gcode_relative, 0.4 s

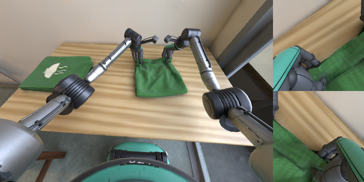R 691 -163 818, -14 9 -99, 96 27 -11, 11, tips 17 36 122, 21 61 125, 4 63 124, -12 60 121, -28 60 109. L 671 4 818, -11 -12 -99, -99 1 11, 12, tips 16 -35 122, 21 -60 124, 4 -64 125, -12 -60 122, -28 -61 109. Base. Head 3 46. Camera 157 4 1229, 55 4 -83, 5 -100 -1

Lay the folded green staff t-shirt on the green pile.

T1 G91 G1 X6.6 Y2.0 Z0.2 A-1.0 B2.8 C-0.1 S12.0
T1 M100 (middle) 0.0 -0.7 1.5
T1 M100 (ring) -0.1 -2.3 0.5
T2 G91 G1 X6.6 Y0.1 Z0.0 A0.3 B2.8 C-0.1 S0.0
T2 M100 (thumb) 0.0 -2.3 -0.4
T2 M100 (index) 0.1 1.7 -0.1
T2 M100 (middle) 0.0 2.2 -1.1
T2 M100 (ring) -0.1 1.6 0.5
T2 M100 (little) -0.1 1.8 0.0
